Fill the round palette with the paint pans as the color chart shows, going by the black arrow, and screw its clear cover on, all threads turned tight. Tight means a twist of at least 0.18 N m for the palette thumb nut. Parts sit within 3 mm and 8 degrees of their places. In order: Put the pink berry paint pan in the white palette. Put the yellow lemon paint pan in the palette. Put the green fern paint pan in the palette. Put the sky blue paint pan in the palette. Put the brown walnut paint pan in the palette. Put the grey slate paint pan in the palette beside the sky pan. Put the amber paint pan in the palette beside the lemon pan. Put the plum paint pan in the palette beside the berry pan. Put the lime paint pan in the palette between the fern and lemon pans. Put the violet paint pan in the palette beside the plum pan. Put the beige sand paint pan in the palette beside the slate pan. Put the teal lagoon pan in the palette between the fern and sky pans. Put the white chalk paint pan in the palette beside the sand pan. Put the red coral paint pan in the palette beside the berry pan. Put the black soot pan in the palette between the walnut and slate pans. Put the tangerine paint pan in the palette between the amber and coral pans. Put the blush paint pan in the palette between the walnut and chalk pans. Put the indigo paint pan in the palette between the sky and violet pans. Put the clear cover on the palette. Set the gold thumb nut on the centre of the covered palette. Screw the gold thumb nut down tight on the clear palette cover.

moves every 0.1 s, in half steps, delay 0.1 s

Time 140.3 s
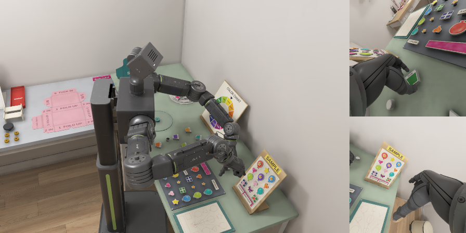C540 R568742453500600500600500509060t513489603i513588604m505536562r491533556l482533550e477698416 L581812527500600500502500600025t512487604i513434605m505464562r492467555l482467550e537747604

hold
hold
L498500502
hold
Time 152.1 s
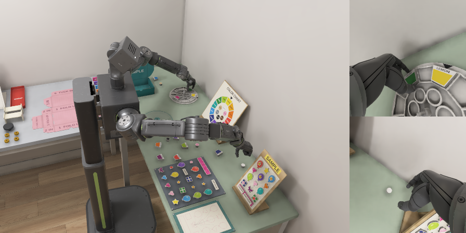C540 R597788524500600500596500527026t513512604i513566605m505536563r492533556l482533550e528703474 L539812705500600500433500426023t512485604i512436605m506463556r492466550l482466545e458733671

L481442504502492502500l501501503
L453430519505478507500m500500503l500500502
L424426533506466509500m500500502r500500502
L395438552510454512500l500500501
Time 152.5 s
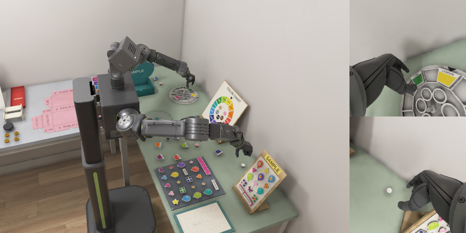C540 R597788524500600500596500527026t513512604i513566605m505536563r492533556l482533550e528703474 L537804706499600501436500423023t512485604i512436605m506463561r492466553l482467548e453729673

L378456565509446514500l500500501
Re501502504 L371472573509440516500r500500501l500500501e451488510
L368482577507436518500e462492506
L367492579504434519500e473496505
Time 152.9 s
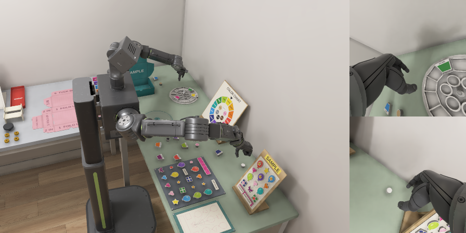C540 R597787524500600500596500527026t513512604i513566605m505536563r492533556l482533550e528703474 L519795715491600504459500409023t512485604i512436605m506463562r492466555l482467549e442726676

L367498579504434519500
L365508578502434519500
L364520576502436519500
L372536568500438518500
